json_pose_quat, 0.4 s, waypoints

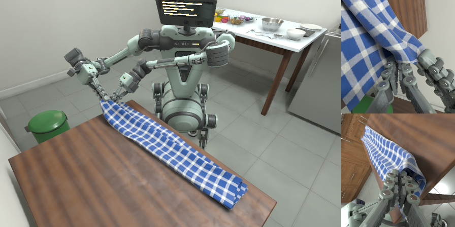R 462 -368 841, 59 61 -53, -10 -59 -80, 2. L 451 -359 797, 60 -62 -50, 35 -36 87, 2. Camera 1164 -86 1339, -77 1 -63, -1 100 2
{"right": {"position": [0.462, -0.368, 0.841], "rotation": [0.413, -0.856, 0.181, -0.255], "gripper": 0.002}, "left": {"position": [0.451, -0.359, 0.797], "rotation": [0.463, 0.803, 0.324, 0.189], "gripper": 0.002}}

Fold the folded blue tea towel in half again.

{"right": {"position": [0.469, -0.378, 0.829], "rotation": [0.409, -0.859, 0.169, -0.259], "gripper": 0.000}, "left": {"position": [0.441, -0.349, 0.791], "rotation": [0.463, 0.803, 0.325, 0.187], "gripper": 0.000}}
